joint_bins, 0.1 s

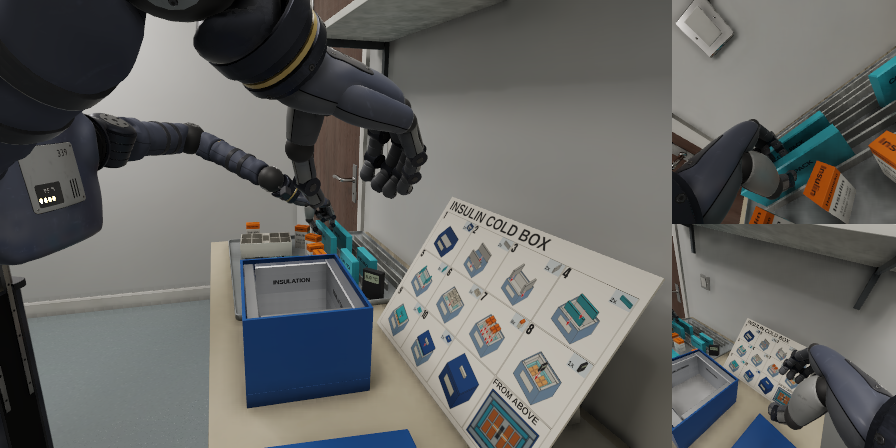R joints 93 35 -42 34 98 -90 -29, 684 -309 370, -5 47 -88, 78 57 26, 44, tips 15 17 124, 21 76 125, 4 76 125, -13 76 121, -27 79 109. L joints 62 86 -82 107 26 -43 78, 538 511 77, 27 11 -96, -88 -38 -29, 10, tips 15 -29 124, 15 -65 125, 7 -44 74, -10 -40 66, -21 -39 59. Torso joints 710. Base. Camera 723 -671 435, -12 95 -27, 99 13 2

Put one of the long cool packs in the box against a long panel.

128 128 128 128 128 128 128 115 128 128 128 128 128 128 128 128 128 128 128 128 128 128 128 128 128 128 128 128 128 128 18 128 127 128 128 130 128 128 128 128 128 128 128 128 128 128 128 128 128 128
